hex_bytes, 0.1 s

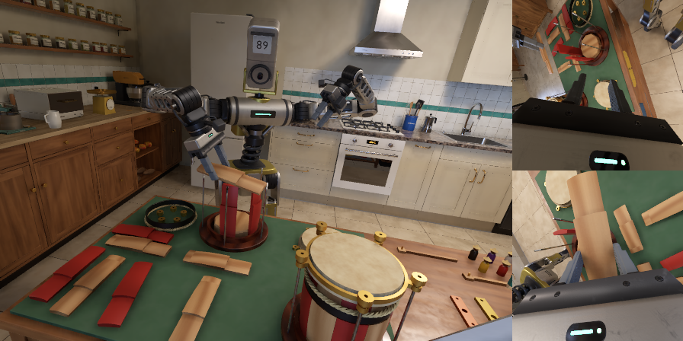R -79 283 716, 43 90 7, -42 26 -87, 54. L 245 168 1002, -53 80 -26, 61 58 53, 41. Base. Camera 572, 3 36 93, 100 -8 0

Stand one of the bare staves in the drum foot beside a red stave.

84E6FE7EF8D681F6FB9968207A481986581A7D09F9800800800
